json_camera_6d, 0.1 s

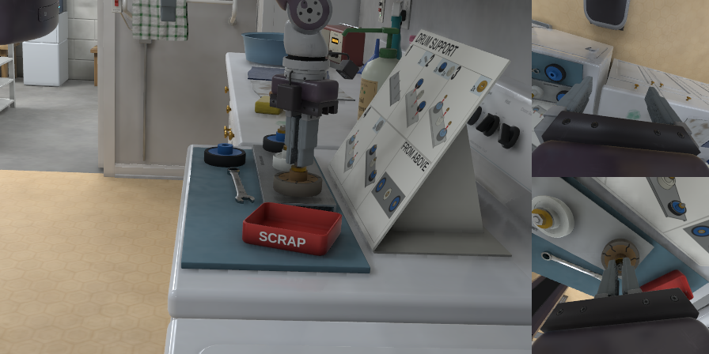R 53 -31 1162, -5 96 27, 74 22 -63, 12. L -200 -335 1540, -5 96 28, -14 -28 95, 94. Base. Camera 370, 6 -96 -28
{"right": {"position": [0.053, -0.031, 1.162], "rotation": [0.667, -0.169, 0.726, 0.743, 0.221, -0.632], "gripper": 0.012}, "left": {"position": [-0.200, -0.335, 1.540], "rotation": [-0.989, -0.011, -0.150, -0.141, -0.281, 0.949], "gripper": 0.094}, "base": [0.000, 0.000, 0.000]}

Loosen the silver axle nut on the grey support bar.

{"right": {"position": [0.052, -0.031, 1.162], "rotation": [0.315, -0.246, 0.917, 0.947, 0.135, -0.290], "gripper": 0.000}, "left": {"position": [-0.201, -0.335, 1.540], "rotation": [-0.989, -0.011, -0.150, -0.141, -0.281, 0.949], "gripper": 0.094}, "base": [0.000, 0.000, 0.000]}
